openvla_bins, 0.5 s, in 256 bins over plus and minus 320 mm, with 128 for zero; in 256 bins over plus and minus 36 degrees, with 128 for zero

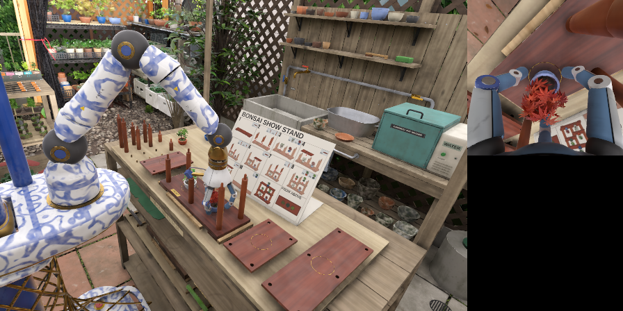R -62 165 932, -8 89 45, 46 -37 81, 62, tips 0 -40 146, 34 19 146, -34 19 147. Base. Camera 640, 8 -89 -46

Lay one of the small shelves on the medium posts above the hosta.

129 112 120 128 128 128 143 128 125 128 130 130 128 126 129 128 128 128 128
